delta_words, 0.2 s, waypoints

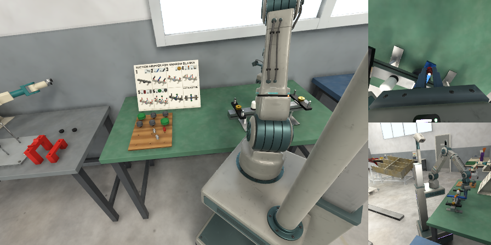R 400 523 863, 0 100 1, 81 0 59, 14. Base. Camera 1451, -6 63 77, 100 9 0

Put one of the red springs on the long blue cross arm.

R down 6 close 14 B500500500
